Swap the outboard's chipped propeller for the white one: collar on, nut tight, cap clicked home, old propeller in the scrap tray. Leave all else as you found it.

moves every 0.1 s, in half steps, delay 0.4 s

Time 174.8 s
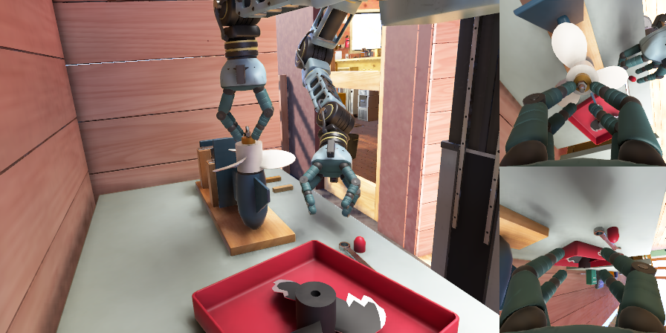C517 R535566407477564427596500471050t519467631i519533631m481533631r481467631e547494514 L497528411500600500600500504018t518517631i519483631m481483631r481517631e544470350

L512498521500352500500t500497500i500503500m500503500r500497500e510526527
L507498520500370500500t500496500i500504500m500505500r500496500e508522527
L503500516500394500500t500496500i500504500
L503500510500430500500t500496500i500504500m500505500r500496500
L502500506500462500500t500496500i500502500r500496500
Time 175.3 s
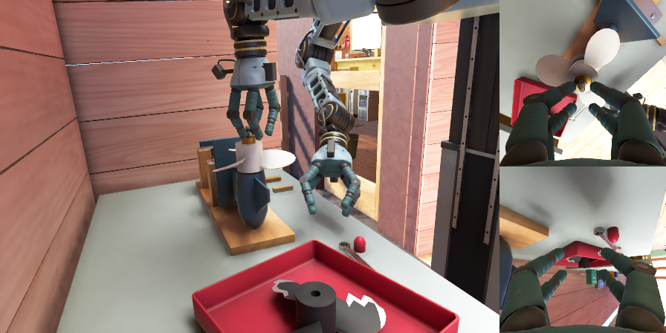C517 R535566407477564427596500471050t519467631i519533631m481533631r481467631e547494514 L501528413500600500548500588018t518517631i519483631m481483631r481517631e547476352

Lt500498499i500505498m500504498r500496498
Lt500494497i500511495m500509496r500491496
Lt500491495i500517492m500513493r500487493
Lt500491496i500515493r500490495
L504498498500508500500t500491496i500516493m500510495r500491496
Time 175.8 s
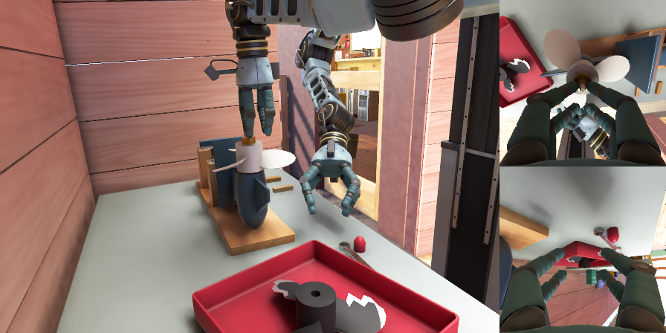C517 R535566407477564427596500471050t519467631i519533631m481533631r481467631e547494514 L502528416500600500482500598010t518513631i519486631m481489631r481512631e548479356

L504498494500530500500m500509496
L503498488500560500500
L503498482500596502500
L500500478500622502500
L496500476500638500500e488472473
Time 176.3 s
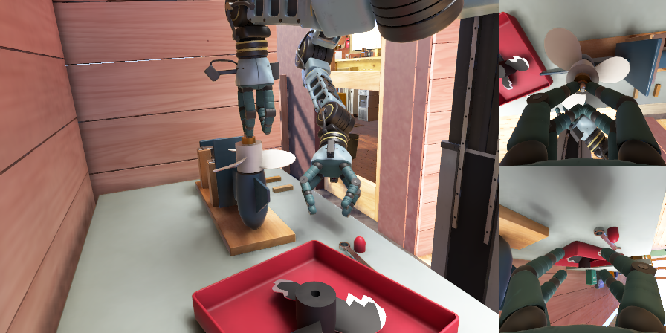C517 R535566407477564427596500471050t519467631i519533631m481533631r481467631e547494514 L502528416500600500480500598008t518512630i519488630m481495628r481506628e548479356

L490500479500646500500e484466479
L487500481500648500500e485466485
L483500485500648500500e487470491
L481500489502648500500e488472497
L480500495500650500500e486472505
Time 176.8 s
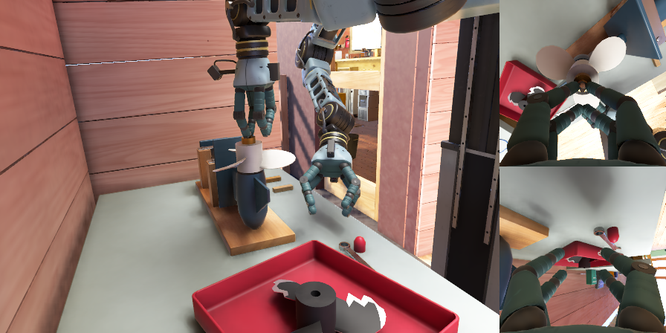C517 R535566407477564427596500471050t519467631i519533631m481533631r481467631e547494514 L501528413500600500543500590008t518512630i519488630m481495628r481506628e547476352

L478500500500650500500e487474513
L480500505500650500500e487476519
L481500511500650500500e490478523
L485502515500650500500e490480527
L487502519500650500500e492484529
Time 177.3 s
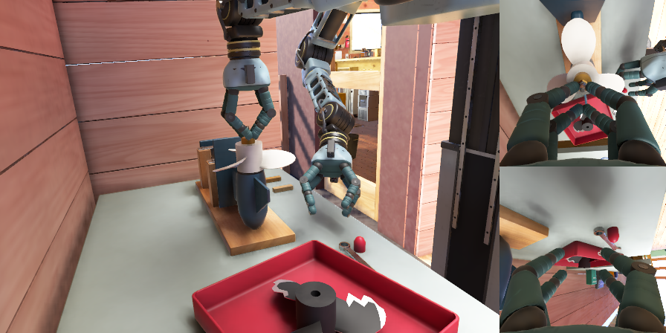C517 R535566407477564427596500471050t519467631i519533631m481533631r481467631e547494514 L497528410500600500599500510008t518511630i519488630m481495628r481506628e544470350

L491502521500650500500e492484529
L498500524500650500500e492486529
L502500524500650500500e494486527
L508500524500648500500e496488522
L512500523500648500500e497490518
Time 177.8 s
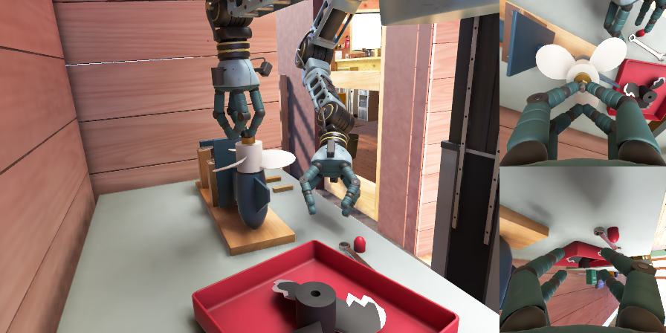C517 R535566407477564427596500471050t519467631i519533631m481533631r481467631e547494514 L493528412500600500559500419007t518512630i519488630m481495628r481506628e542465354

L518500521500650502500e497492512
L521500519500650500500e500494506
L525500514500650500500e500494500
L527502510502648500500e498494496
L528502504502648500500e499492488
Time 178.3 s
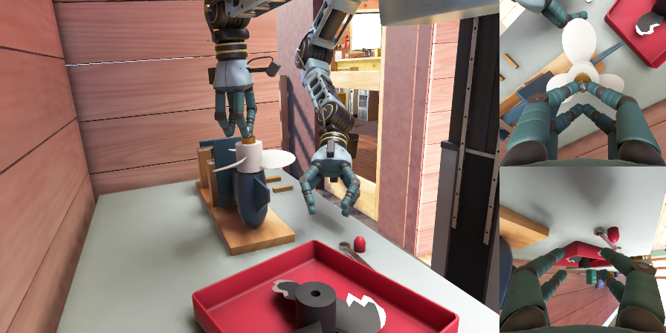C517 R534566407477564427596500471050t519467631i519533631m481533631r481467631e547494514 L492528417500600500461500408007t518512630i519488630m481495628r481506628e541462359

L528502500502640500500
L524502496500620500500
L518500495500590500500t500494498i500509497m500506498r500495498
L512496495500554500500t500499500i500501500m500501500r500499500
L506494498500518500500t500502500i500498500m500498500r500502500
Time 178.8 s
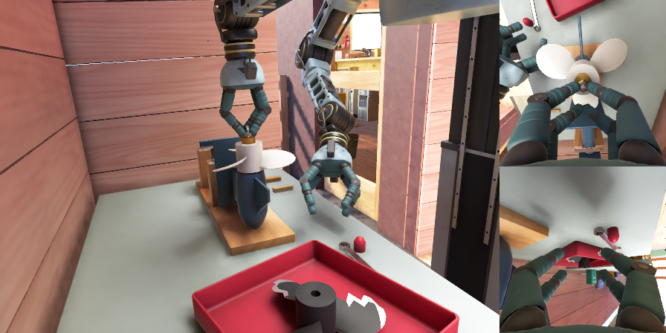C517 R535566407477564427596500471050t519467631i519533631m481533631r481467631e547494514 L496528420500600500401500487007t519512630i519489630m481495628r481506628e540461359

L500496500500480500500t500503500i500497500m500497500r500503500
L494498502500442500500
L488500503500404500500
L482500501500376500500i500498500m500494501r500505501e501506516
L480500495500360500500m500493502r500506502e499506516
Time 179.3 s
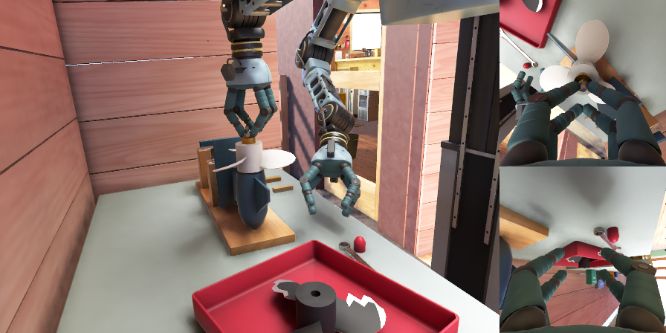C517 R535566407477564427596500471050t519467631i519533631m481533631r481467631e547494514 L499528420500600500410500544010t519514631i519487631m481493629r481507629e540460357

L479498491500354500500t500501501r500506502e501504510
L481498487500354500500i500499500m500496501e502504504
L485498483500352502500
L488498479500352502500m500498500
L492500476498350500500i500499500r500501500
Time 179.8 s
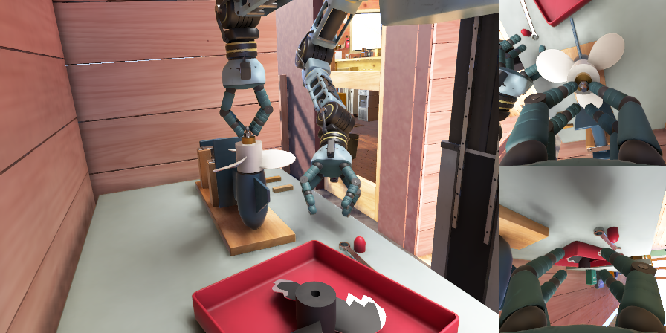C517 R535566407477564427596500471050t519467631i519533631m481533631r481467631e547494514 L496528420500600500402500482015t519516630i519485630m481488630r481512629e540461359

L496500474500352500500
L500500474500352500500e503508482
L506498473500352500500
L512498475500350500500
L517498479500350500500
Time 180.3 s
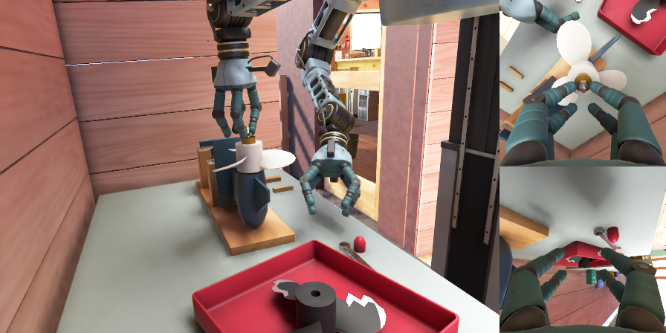C517 R535566407477564427596500471050t519467631i519533631m481533631r481467631e547494514 L493528417500600500464500407017t519517631i519484631m481484631r481516631e541463358

L521500480500350500500
L523500484500350500500
L525500490500352500500e511520481
L526498494500352500500e509518487
L528498500500352500500e509520491
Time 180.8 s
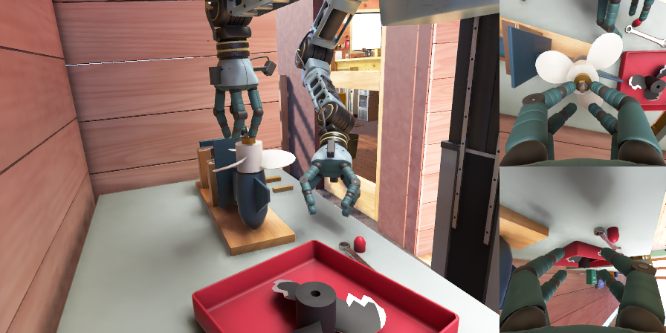C517 R535566407477564427596500471050t519467631i519533631m481533631r481467631e547494514 L493528412500600500562500422018t519517631i519483631m481483631r481517631e542465354

L526498504500350500500e510524499
L525500508500350500500e510528505
L521500513500350498500e511528511
L519500519500352500500
L514498521500352500500
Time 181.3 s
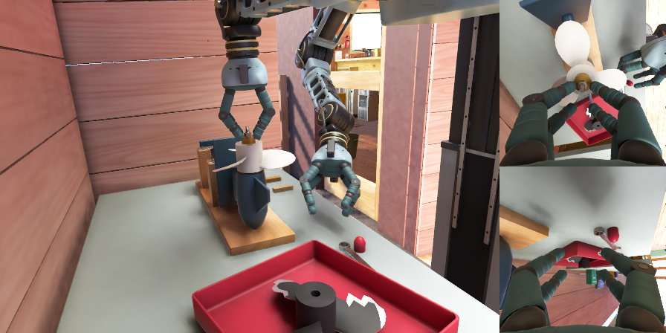C517 R535566407477564427596500471050t519467631i519533631m481533631r481467631e547494514 L498527411500600500599500514018t519517631i519483631m481483631r481517631e544470350

L510498521498360500500t500494500i500504501m500504501r500496501
L505498518500380500500
L503500514500410500500t500494499i500504500m500504500r500496500
L503500508500446500500t500499500i500505500m500505500r500495500e501504512
Lt500496498i500506497m500506497r500494497
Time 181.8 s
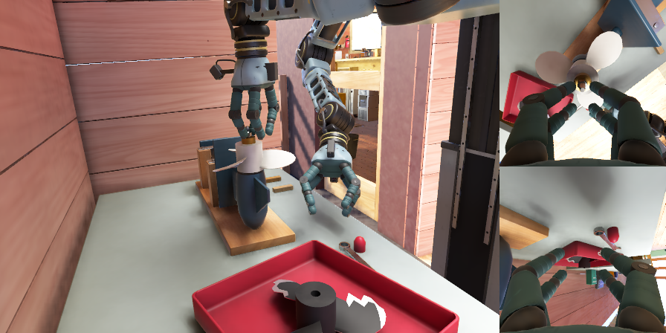C517 R535566407477564427596500471050t519467631i519533631m481533631r481467631e547494514 L501528414500600500539500592018t519517631i519483631m481483631r481517631e547476352

Lt500492497i500512495m500511495r500489495
Lt500488495i500516492m500514493r500486493
Li500515493m500511495r500489495
Li500515493
L504498496500514500500
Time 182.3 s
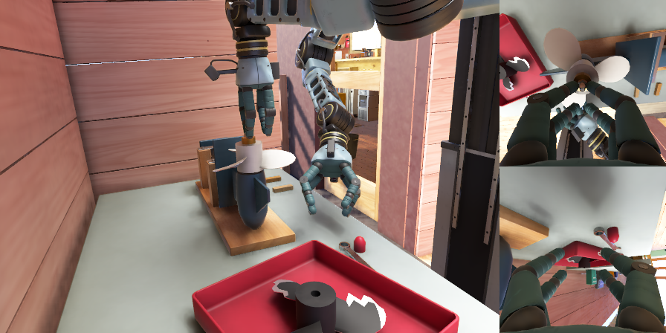C517 R535566407477564427596500471050t519467631i519533631m481533631r481467631e547494514 L502528416500600500480500598010t519513631i519487631m481489631r481510631e548479356

L503498492500536500500
L503500486500572500500
L503502480500604500500
L498502476500630500500
L494504476502642500500e488472475
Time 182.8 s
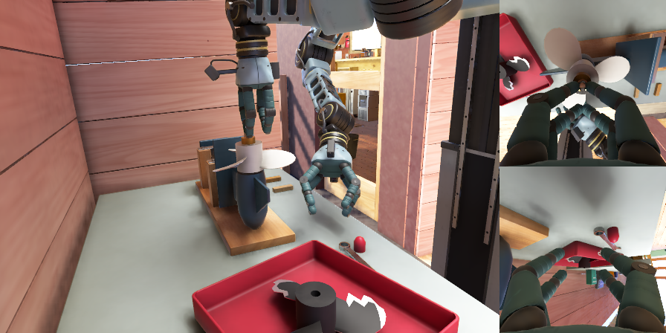C517 R535566407477564427596500471050t519467631i519533631m481533631r481467631e547494514 L502527416500600500483500599007t518511631i519488630m481494628r481506628e548478356

L488504479502646500500e488468479
L485502481502648500500
L481502485500648500500
L479502489500650500500
L478502498500650500500
